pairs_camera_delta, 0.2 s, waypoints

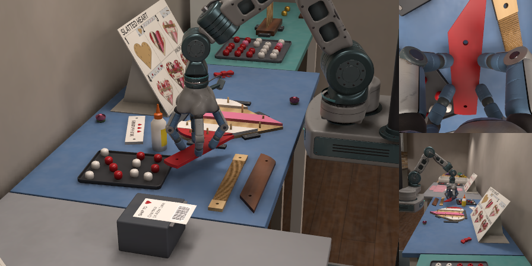R -6 28 1670, 1 91 41, 10 41 -91, 56, tips 0 -38 156, 38 0 156, 0 38 156, -38 0 156. Base. Camera 783, -1 -91 -41

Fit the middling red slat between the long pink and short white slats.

position x=+16 y=-31 z=+59 rotation rx=+0.4 ry=+11.6 rz=+4.7 grip=-15 thumb thumb_x=+0 thumb_y=+24 thumb_z=-10 index index_x=-37 index_y=+0 index_z=-18 middle middle_x=+0 middle_y=-38 middle_z=-19 ring ring_x=+38 ring_y=+0 ring_z=-18 | base forward=+0 left=+0 turn_left=+0.0
